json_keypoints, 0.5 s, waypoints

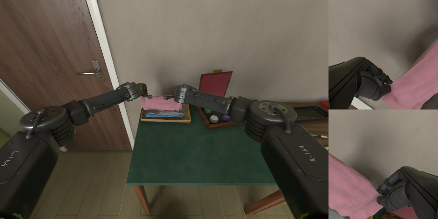R 741 -83 174, 39 -4 -92, 92 -9 39, 0, tips 10 33 103, 20 40 105, 5 44 104, -8 36 47, -18 35 43. L 760 115 175, 39 -4 -92, -92 9 -39, 0, tips 14 -33 104, 23 -40 105, 6 -42 104, -8 -36 47, -18 -35 43. Base. Head 0 41. Camera 140 0 604, 75 0 -66, 0 -100 0
{"right": {"points": [693.8, -78.2, 284.6, 731.5, -81.7, 170.3, 749.8, -83.4, 178.2], "thumb": [10.4, 32.5, 103.1], "index": [20.3, 40.4, 104.9], "middle": [4.9, 44.2, 103.7], "ring": [-8.3, 35.8, 46.9], "little": [-18.5, 34.9, 42.9]}, "left": {"points": [713.3, 120.3, 284.9, 750.9, 116.4, 170.6, 769.2, 114.6, 178.5], "thumb": [13.7, -33.1, 103.8], "index": [22.5, -40.4, 104.9], "middle": [5.6, -41.7, 104.3], "ring": [-8.5, -36.0, 46.6], "little": [-18.3, -34.9, 42.6]}, "base": [0.0, 0.0, 0.000], "head": [-0.001, 0.717]}

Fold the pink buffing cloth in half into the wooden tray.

{"right": {"points": [711.5, -76.7, 286.5, 752.0, -80.7, 173.2, 770.1, -82.5, 181.5], "thumb": [14.5, 46.6, 97.5], "index": [17.2, 32.2, 100.8], "middle": [4.8, 38.5, 100.9], "ring": [-8.4, 35.6, 46.7], "little": [-18.2, 35.0, 43.0]}, "left": {"points": [732.1, 123.8, 286.4, 773.5, 119.6, 173.4, 791.5, 117.6, 181.9], "thumb": [14.8, -48.4, 97.4], "index": [17.0, -31.6, 101.2], "middle": [4.5, -34.8, 100.4], "ring": [-9.0, -35.5, 47.0], "little": [-17.9, -35.0, 42.5]}, "base": [-0.1, 0.0, 0.000]}
